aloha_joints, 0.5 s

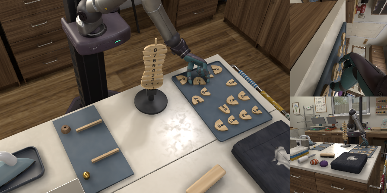R joints -28 52 25 110 37 -53 -98, 510 339 897, 75 -31 -59, 38 92 0, 47, tips 15 4 124, 15 89 125, 6 44 74, -10 40 66, -22 39 60. Torso joints 712. Base. Camera 1263 -399 1950, -57 33 -75, 49 87 1
[-0.488, 0.911, 0.429, 1.917, 0.640, -0.932, -1.708, 0.49, 0.015, 0.004, 0.124, 0.015, 0.089, 0.125, 0.006, 0.044, 0.074, -0.010, 0.040, 0.066, -0.022, 0.039, 0.060, 0.712, 0.000, 0.000, 0.000]

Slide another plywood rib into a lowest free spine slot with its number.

[-0.495, 0.930, 0.423, 1.906, 0.644, -0.942, -1.707, 0.41, 0.016, 0.010, 0.124, 0.015, 0.084, 0.125, 0.006, 0.043, 0.074, -0.010, 0.040, 0.066, -0.022, 0.039, 0.060, 0.712, 0.000, 0.000, 0.000]
